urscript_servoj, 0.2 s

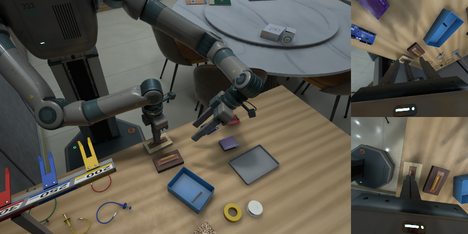R joints 48 -18 -71 75 42 -104 160, 463 246 37, 0 0 -100, 99 15 0, 2. L joints 37 52 -27 84 -84 101 76, 554 377 133, -16 -59 -79, 86 -48 19, 70. Torso joints 740. Camera 1035 99 801, -63 25 -73, 38 93 0
servoj([0.8451, -0.3096, -1.2472, 1.3020, 0.7243, -1.8153, 2.7956]) # right
rq_move(252) # right
servoj([0.6392, 0.9023, -0.4631, 1.4697, -1.4636, 1.7628, 1.3333]) # left
rq_move(116) # left
set_torso([0.740])

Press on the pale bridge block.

servoj([0.8452, -0.3094, -1.2462, 1.3035, 0.7250, -1.8167, 2.7960]) # right
rq_move(255) # right
